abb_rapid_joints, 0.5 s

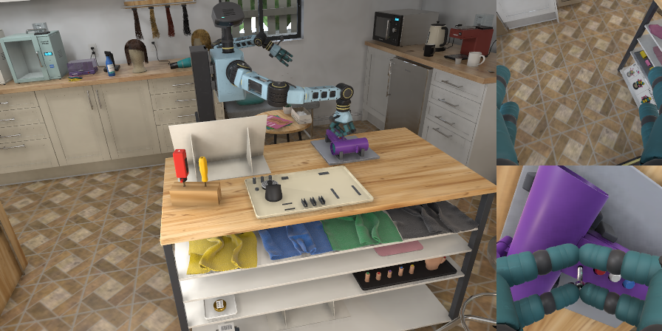R joints 69 68 -72 75 -98 86 67, 501 -477 92, 1 -2 -100, -49 87 -2, 0, tips 19 -7 108, 19 7 108, -19 8 108, -19 -8 108. L joints 84 99 -66 139 -100 53 -60, 463 276 315, 75 -25 -61, -32 -95 0, 112, tips 19 66 131, 19 -66 131, -19 -66 131, -19 66 131. Torso joints 687. Base. Camera -185 -1964 793, 13 88 -46, 98 -18 -6
T_ROB_R: MoveAbsJ [68.9,67.7,-72.1,75.4,-98.5,86.0,67.2], vmax, fine, tool0;
T_ROB_R: g_MoveTo 0.0;
T_ROB_R: Set_thumb [18.6,-6.7,108.3];
T_ROB_R: Set_index [18.6,7.0,108.1];
T_ROB_R: Set_middle [-18.6,8.0,108.0];
T_ROB_R: Set_ring [-18.6,-7.6,108.3];
T_ROB_L: MoveAbsJ [83.5,98.8,-66.4,139.4,-99.8,52.5,-60.2], vmax, fine, tool0;
T_ROB_L: g_MoveTo 111.7;
T_ROB_L: Set_thumb [18.6,66.0,131.1];
T_ROB_L: Set_index [18.6,-66.1,131.0];
T_ROB_L: Set_middle [-18.6,-66.1,131.0];
T_ROB_L: Set_ring [-18.6,66.1,131.0];
Set_torso [686.7];
Set_base [0.0,0.0,0.0];

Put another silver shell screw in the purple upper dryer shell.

T_ROB_R: MoveAbsJ [67.9,67.5,-72.4,75.0,-98.6,84.7,67.2], vmax, fine, tool0;
T_ROB_R: Set_thumb [18.6,-6.1,107.9];
T_ROB_R: Set_index [18.6,6.2,107.6];
T_ROB_R: Set_middle [-18.6,7.1,107.2];
T_ROB_R: Set_ring [-18.6,-6.6,107.6];
T_ROB_L: Set_thumb [18.6,66.1,131.0];
T_ROB_L: Set_ring [-18.6,66.2,131.0];
Set_base [0.1,0.0,0.0];
